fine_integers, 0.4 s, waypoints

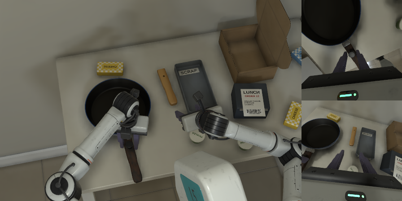R 575 -139 115, 66 4 -75, 6 -100 0, 62. L 537 82 63, 0 0 -100, -41 -91 0, 37. Camera -166 231 1481, 51 -16 -85, -29 -96 1
57461,-13864,11513,-29155,-876,-11069,6240,53746,8220,6280,30684,-6531,-37,3675

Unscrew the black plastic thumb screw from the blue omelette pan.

57459,-13868,11514,-29156,-875,-11069,6240,53747,8207,6274,30726,-6746,-57,0
